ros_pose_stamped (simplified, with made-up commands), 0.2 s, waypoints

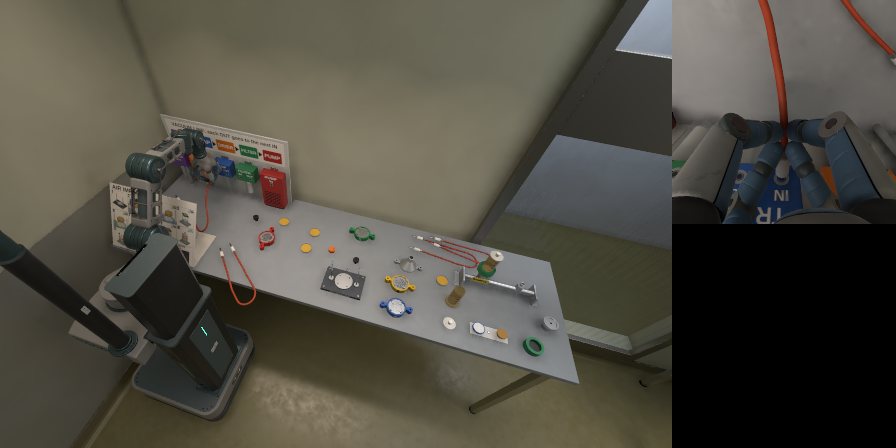R 71 -627 170, 1 -15 -99, 76 -64 11, 10, tips 0 -13 157, 15 0 157, 0 15 156, -14 0 156. Base. Camera -811 338 1183, 15 -65 -75, -96 -29 6
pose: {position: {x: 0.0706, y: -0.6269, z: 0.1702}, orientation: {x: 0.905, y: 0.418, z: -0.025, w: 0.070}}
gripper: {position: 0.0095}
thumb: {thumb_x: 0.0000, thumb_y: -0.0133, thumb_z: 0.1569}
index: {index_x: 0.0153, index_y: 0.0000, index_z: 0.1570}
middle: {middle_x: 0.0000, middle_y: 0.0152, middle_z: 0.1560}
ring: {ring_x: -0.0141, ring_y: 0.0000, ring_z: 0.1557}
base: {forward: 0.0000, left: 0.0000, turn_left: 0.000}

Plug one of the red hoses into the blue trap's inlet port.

pose: {position: {x: 0.0708, y: -0.6475, z: 0.1708}, orientation: {x: 0.905, y: 0.418, z: -0.028, w: 0.079}}
gripper: {position: 0.0000}
thumb: {thumb_x: 0.0000, thumb_y: 0.0106, thumb_z: 0.1420}
index: {index_x: -0.0197, index_y: 0.0000, index_z: 0.1321}
middle: {middle_x: 0.0000, middle_y: -0.0167, middle_z: 0.1331}
ring: {ring_x: 0.0168, ring_y: 0.0000, ring_z: 0.1337}
